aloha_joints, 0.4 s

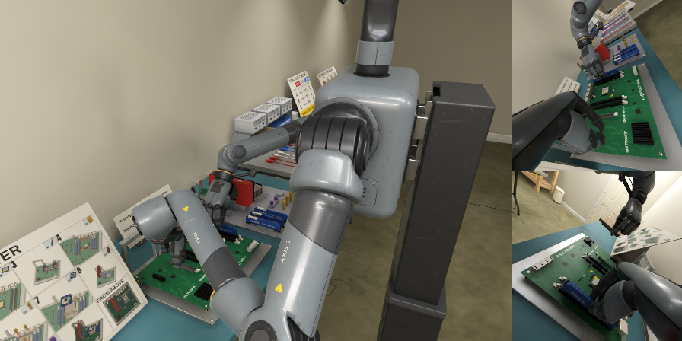R joints 30 53 -54 106 83 -51 -48, 468 -95 58, 0 4 -100, 2 100 4, 0, tips 17 38 123, 24 55 124, 6 55 124, -14 43 56. L joints -4 42 -18 127 56 -71 -28, 432 172 118, 0 0 -100, -46 89 1, 0, tips 16 -36 124, 24 -57 125, 6 -44 75, -13 -40 67. Torso joints 781. Base. Camera -33 741 702, 37 -83 -43, -91 -41 0
[-0.065, 0.731, -0.319, 2.215, 0.973, -1.232, -0.481, 0.00, 0.016, -0.036, 0.124, 0.024, -0.057, 0.125, 0.006, -0.044, 0.075, -0.013, -0.040, 0.067, 0.527, 0.917, -0.949, 1.856, 1.453, -0.890, -0.832, 0.00, 0.017, 0.038, 0.123, 0.024, 0.055, 0.124, 0.006, 0.055, 0.124, -0.014, 0.043, 0.056, 0.781, 0.000, 0.000, 0.000]

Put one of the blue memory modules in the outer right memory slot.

[-0.058, 0.729, -0.320, 2.206, 0.977, -1.234, -0.482, 0.00, 0.016, -0.036, 0.124, 0.024, -0.057, 0.126, 0.006, -0.044, 0.076, -0.013, -0.040, 0.067, 0.522, 0.894, -0.961, 1.816, 1.452, -0.882, -0.859, 0.00, 0.020, 0.063, 0.112, 0.023, 0.043, 0.119, 0.006, 0.044, 0.119, -0.013, 0.043, 0.056, 0.780, 0.000, 0.000, 0.000]
